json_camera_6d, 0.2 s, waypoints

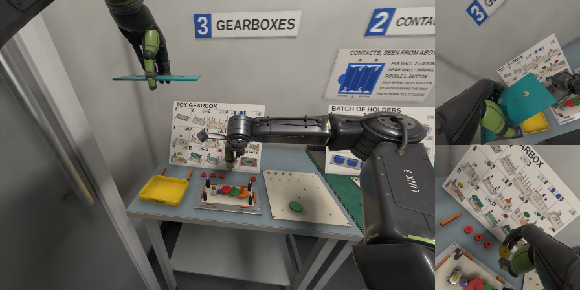R 49 74 598, 2 85 52, 2 -52 85, 25, tips 16 27 124, 24 68 125, 6 67 125, -10 42 56, -22 41 51. L -138 -154 372, 0 87 49, 0 49 -87, 76, tips 15 -2 125, 21 -94 126, 4 -93 125, -12 -93 122, -28 -94 107. Base. Camera 445, 0 -87 -50
{"right": {"position": [0.049, 0.074, 0.598], "rotation": [-1.000, 0.008, 0.028, 0.020, -0.519, 0.855], "gripper": 0.025, "thumb": [0.016, 0.027, 0.124], "index": [0.024, 0.068, 0.125], "middle": [0.006, 0.067, 0.125], "ring": [-0.010, 0.042, 0.056], "little": [-0.022, 0.041, 0.051]}, "left": {"position": [-0.138, -0.154, 0.372], "rotation": [1.000, -0.002, -0.005, -0.004, 0.490, -0.871], "gripper": 0.076, "thumb": [0.015, -0.002, 0.125], "index": [0.021, -0.094, 0.126], "middle": [0.004, -0.093, 0.125], "ring": [-0.012, -0.093, 0.122], "little": [-0.028, -0.094, 0.107]}, "base": [0.000, 0.000, 0.000]}

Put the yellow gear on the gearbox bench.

{"right": {"position": [0.060, 0.083, 0.624], "rotation": [-1.000, 0.025, -0.002, -0.015, -0.517, 0.856], "gripper": 0.009, "thumb": [0.015, 0.039, 0.121], "index": [0.024, 0.063, 0.124], "middle": [0.006, 0.061, 0.123], "ring": [-0.011, 0.042, 0.056], "little": [-0.021, 0.041, 0.051]}, "left": {"position": [-0.138, -0.154, 0.372], "rotation": [1.000, -0.003, -0.006, -0.004, 0.490, -0.872], "gripper": 0.061, "thumb": [0.014, -0.016, 0.125], "index": [0.021, -0.086, 0.127], "middle": [0.004, -0.093, 0.125], "ring": [-0.012, -0.091, 0.122], "little": [-0.029, -0.094, 0.107]}, "base": [0.000, 0.000, 0.000]}
